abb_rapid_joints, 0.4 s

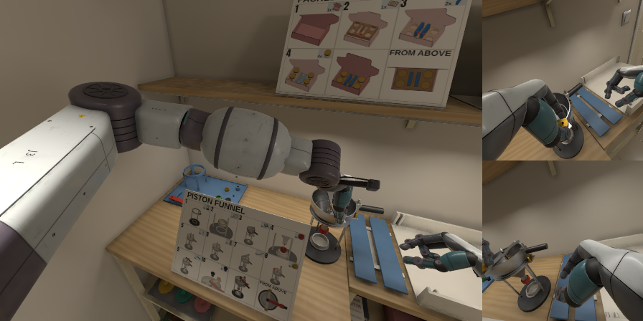R joints 58 100 -80 119 17 1 125, 517 -445 175, 27 71 -65, 93 -36 0, 10, tips 21 37 153, 23 80 154, 8 54 93. L joints 109 16 -103 109 60 -52 83, 568 -247 266, -11 -22 -97, -87 49 -1, 8, tips 22 -36 153, 24 -76 155, 9 -54 84. Torso joints 553. Base. Camera 138 10 696, 85 9 -52, 10 -99 0
T_ROB_R: MoveAbsJ [57.6,99.6,-80.3,119.2,16.8,0.9,124.8], vmax, fine, tool0;
T_ROB_R: g_MoveTo 9.9;
T_ROB_R: Set_thumb [21.0,36.7,153.2];
T_ROB_R: Set_index [23.2,79.7,154.5];
T_ROB_R: Set_middle [8.1,54.4,92.8];
T_ROB_L: MoveAbsJ [109.3,15.7,-103.1,109.5,59.6,-52.3,83.3], vmax, fine, tool0;
T_ROB_L: g_MoveTo 8.5;
T_ROB_L: Set_thumb [21.7,-36.0,153.1];
T_ROB_L: Set_index [23.7,-75.6,154.8];
T_ROB_L: Set_middle [8.8,-54.1,83.7];
Set_torso [553.0];
Set_base [0.0,0.0,0.0];

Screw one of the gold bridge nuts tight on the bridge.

T_ROB_R: MoveAbsJ [57.5,99.7,-80.1,119.2,16.8,0.9,124.8], vmax, fine, tool0;
T_ROB_R: g_MoveTo 10.1;
T_ROB_R: Set_thumb [21.0,36.4,153.2];
T_ROB_R: Set_index [23.0,79.5,154.4];
T_ROB_R: Set_middle [8.0,54.5,93.0];
T_ROB_L: MoveAbsJ [109.1,16.9,-103.6,101.5,88.3,-37.7,35.5], vmax, fine, tool0;
T_ROB_L: g_MoveTo 0.0;
T_ROB_L: Set_thumb [21.9,-44.2,151.2];
T_ROB_L: Set_index [24.6,-66.7,151.8];
T_ROB_L: Set_middle [8.8,-54.2,79.1];
Set_base [0.1,-0.1,0.0];
